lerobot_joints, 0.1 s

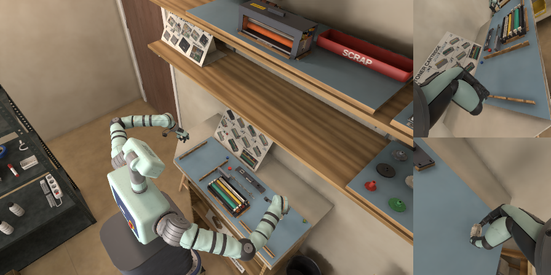R joints 53 61 -40 71 84 -82 47, 594 -416 66, -23 -4 -97, 97 -12 -22, 16, tips 13 19 104, 13 58 105, 5 37 54. L joints 38 85 -31 113 110 -61 6, 466 300 150, 1 0 -100, -71 71 -1, 0, tips 18 -37 68, 15 -39 104, 5 -36 63. Torso joints 247. Base. Camera -89 -680 1418, 40 54 -74, 78 -63 -3
{"right_j1.pos": 53.5, "right_j2.pos": 60.9, "right_j3.pos": -39.8, "right_j4.pos": 71.3, "right_j5.pos": 83.9, "right_j6.pos": -82.3, "right_j7.pos": 46.9, "right_grip.pos": 20, "right_thumb_x.pos": 13.0, "right_thumb_y.pos": 19.2, "right_thumb_z.pos": 104.2, "right_index_x.pos": 13.0, "right_index_y.pos": 57.9, "right_index_z.pos": 105.1, "right_middle_x.pos": 5.4, "right_middle_y.pos": 37.1, "right_middle_z.pos": 53.7, "left_j1.pos": 37.7, "left_j2.pos": 84.9, "left_j3.pos": -30.5, "left_j4.pos": 113.4, "left_j5.pos": 110.0, "left_j6.pos": -61.3, "left_j7.pos": 5.8, "left_grip.pos": 0, "left_thumb_x.pos": 17.7, "left_thumb_y.pos": -36.8, "left_thumb_z.pos": 67.8, "left_index_x.pos": 14.9, "left_index_y.pos": -38.6, "left_index_z.pos": 104.1, "left_middle_x.pos": 5.4, "left_middle_y.pos": -36.5, "left_middle_z.pos": 62.9, "t1.pos": 247.2, "forward.pos": 0.0, "left.pos": 0.0, "turn_left.pos": 0.0}

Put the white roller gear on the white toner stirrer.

{"right_j1.pos": 52.3, "right_j2.pos": 61.3, "right_j3.pos": -38.0, "right_j4.pos": 72.0, "right_j5.pos": 92.3, "right_j6.pos": -84.5, "right_j7.pos": 50.3, "right_grip.pos": 1, "right_thumb_x.pos": 13.9, "right_thumb_y.pos": 28.2, "right_thumb_z.pos": 102.4, "right_index_x.pos": 13.9, "right_index_y.pos": 50.0, "right_index_z.pos": 103.0, "right_middle_x.pos": 5.4, "right_middle_y.pos": 37.1, "right_middle_z.pos": 53.6, "left_j1.pos": 37.7, "left_j2.pos": 84.9, "left_j3.pos": -30.5, "left_j4.pos": 113.4, "left_j5.pos": 110.0, "left_j6.pos": -61.3, "left_j7.pos": 5.8, "left_grip.pos": 0, "left_thumb_x.pos": 18.4, "left_thumb_y.pos": -36.7, "left_thumb_z.pos": 68.4, "left_index_x.pos": 14.7, "left_index_y.pos": -39.7, "left_index_z.pos": 105.1, "left_middle_x.pos": 5.4, "left_middle_y.pos": -36.2, "left_middle_z.pos": 62.8, "t1.pos": 247.2, "forward.pos": 0.0, "left.pos": 0.2, "turn_left.pos": 0.0}
